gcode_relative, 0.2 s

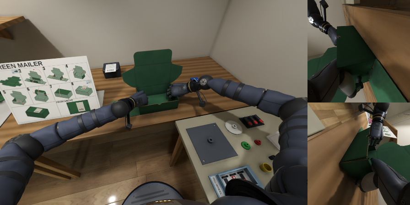R 602 -231 20, 52 5 -85, 5 100 8, 5, tips 16 39 123, 21 57 124, 4 60 125, -12 62 121, -28 63 110. L 608 -22 37, 84 7 -54, -9 100 0, 0, tips 17 -35 107, 19 -51 109, 7 -45 63, -10 -43 56, -22 -42 51. Base. Head -11 47. Camera 127 -15 515, 67 -13 -73, -19 -98 0

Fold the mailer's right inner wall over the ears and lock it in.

T1 G91 G1 X0.7 Y0.4 Z-4.8 A-3.5 B-6.2 C0.0 S0.1
T1 M100 (thumb) -1.3 -6.0 3.4
T1 M100 (index) 0.5 2.9 0.9
T1 M100 (middle) -0.2 2.1 0.3
T2 G91 G1 X-0.1 Y-0.3 Z-0.2 A-0.3 B6.8 C-0.1 S1.9
T2 M100 (thumb) -0.2 2.5 -0.6
T2 M100 (index) -1.1 -3.6 0.5
